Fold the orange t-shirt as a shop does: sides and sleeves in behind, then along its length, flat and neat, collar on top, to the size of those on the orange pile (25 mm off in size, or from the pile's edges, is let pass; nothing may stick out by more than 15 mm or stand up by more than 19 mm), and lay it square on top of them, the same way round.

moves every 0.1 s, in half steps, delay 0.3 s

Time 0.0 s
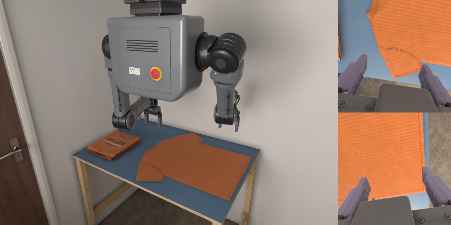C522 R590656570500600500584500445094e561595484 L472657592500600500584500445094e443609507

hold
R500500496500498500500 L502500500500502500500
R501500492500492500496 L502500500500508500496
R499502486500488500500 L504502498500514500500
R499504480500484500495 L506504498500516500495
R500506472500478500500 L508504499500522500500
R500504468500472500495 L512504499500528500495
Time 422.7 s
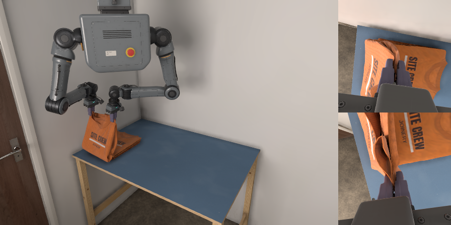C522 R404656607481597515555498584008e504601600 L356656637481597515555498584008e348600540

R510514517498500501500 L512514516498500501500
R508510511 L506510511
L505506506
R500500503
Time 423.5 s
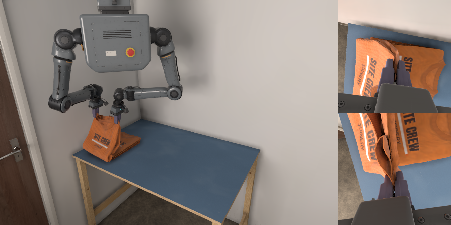C522 R407661612480597514555499584008e507601596 L360661643480597514555500584008e348601548

hold
L499498498
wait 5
R500498500498500501500
R496496495 L498498497
R494492489 L494494492
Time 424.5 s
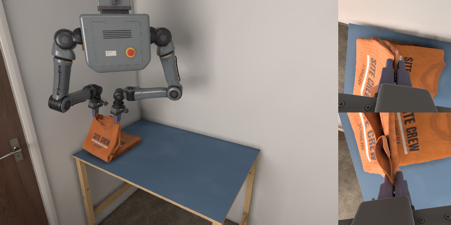C522 R407661612480597514555499584008e507601597 L360661642480597514555500584008e348601548

R491486484 L490488487
R488482481 L490482483
R486478478503500500500 L486478478
R485476474 L482474473502500499500
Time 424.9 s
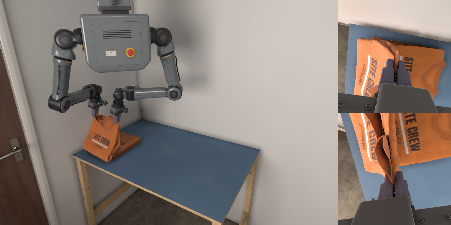C522 R406660611480597513555500584008e507601596 L359660641480597513555500584008e348601546

R484472472502498499500 L481472472
R482470469 L483470470502500499500
R480468470502500499500 L481468472
R481468472 L481470472502500499500
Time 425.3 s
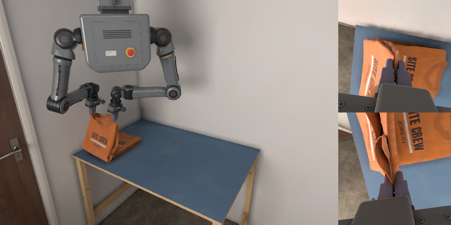C522 R403655606480597514555499584008e504601600 L356655636481597514555498584008e349600538

R482470473502500499500 L482470473
R485470474502500499500 L485470474502500499500
R485470476502500499500 L485470476503500500500
R486472478502500499500 L486474478
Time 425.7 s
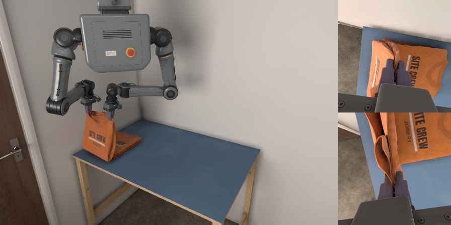C522 R399648599481597515555498584008e498601602 L352648629482597516555497584008e354599530

R487474480503500498500 L486474481502500499500
R488474481 L490474483e540500483
R491476484502500499500 L492478483502498499500e533498488
R492478489502500499500 L492480489e526498491
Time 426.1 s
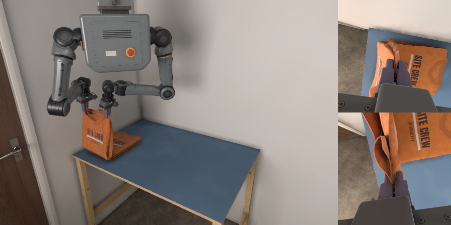C522 R396641594482597517555496584008e492602603 L348642624482597517555495583008e359598525

R493482490 L493482490502500499500e521498492
R496484491502500499500 L495484494e520500493
R498486494 L496486495502500499500
R500488500502500499500 L499488498
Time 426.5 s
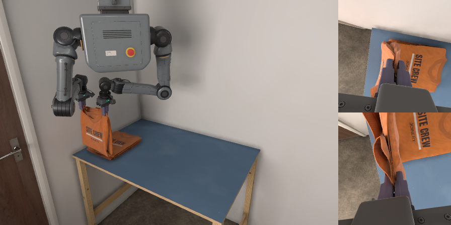C522 R394636591483597519555494584008e488602603 L347637621483597519554493584008e366598522

R502492503502500499500 L504492502503500500500
R501496504502500499500 L504496505
R502498506502500499500 L502498506502500499500
R505500506 L503500508
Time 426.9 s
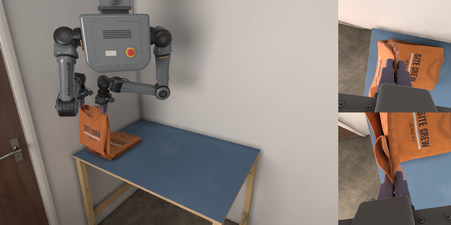C522 R393634590484597520555492583008e486602604 L346634620484597520555492583008e369598522

R505502506 L505500506
R504502505502500499500 L504500505
R502500503
hold
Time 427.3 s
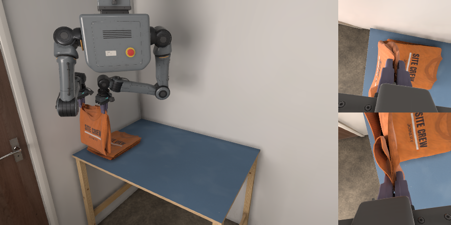C522 R394633591485597521555491583008e487602604 L347634622485597521555490583008e369598523

hold
hold
hold
hold
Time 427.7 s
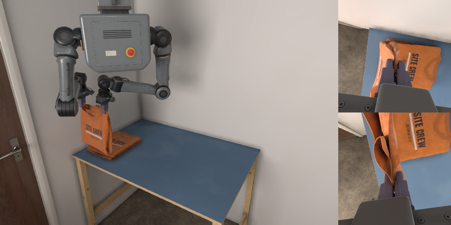C522 R394634591485597521555490583008e487601605 L347634622485597521555490583008e369599523

hold
hold
hold
hold
